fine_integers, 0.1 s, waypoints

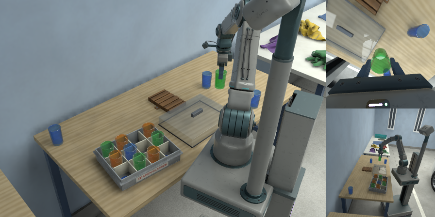R 296 -442 202, 0 -1 -100, 37 -93 1, 55. Base. Camera -216 977 1076, 41 -69 -59, -86 -51 -1
29638,-44179,20169,30779,5877,-10,5486,0,0,0

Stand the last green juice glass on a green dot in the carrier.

36376,-33178,20224,30859,5883,61,4697,42,1,1
